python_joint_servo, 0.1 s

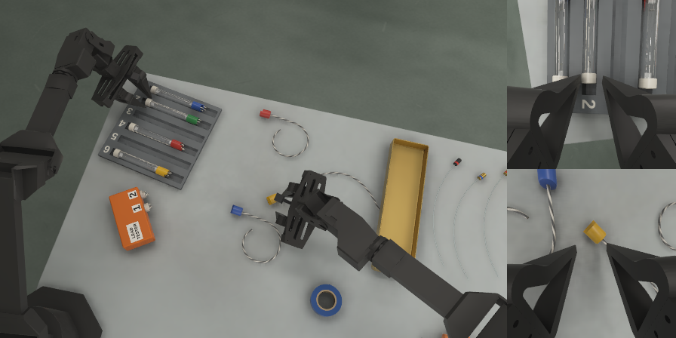R joints 56 45 63 0 43 152, 421 56 845, 27 40 -88, 96 -15 23, 36. L joints -4 52 49 26 86 68, 613 423 846, -7 -44 -89, -97 24 -5, 26. Camera 130 64 1785, 36 7 -93, 19 -98 0
right.servo_j([0.970, 0.791, 1.097, -0.002, 0.750, 2.647])
right.gripper.move(0.036)
left.servo_j([-0.076, 0.908, 0.853, 0.452, 1.498, 1.182])
left.gripper.move(0.026)

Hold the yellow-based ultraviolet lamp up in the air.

right.servo_j([0.947, 0.791, 1.097, 0.079, 0.746, 2.468])
left.servo_j([-0.098, 0.854, 0.885, 0.453, 1.512, 1.165])
